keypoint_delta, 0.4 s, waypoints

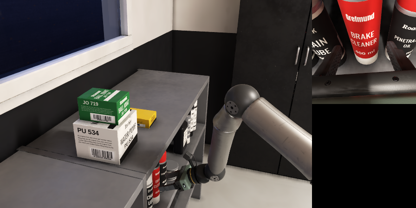R 36 760 953, -83 47 30, 35 0 94, 77. Camera 877, 0 39 92, 100 0 0

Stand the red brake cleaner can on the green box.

R441505523500499501500499501
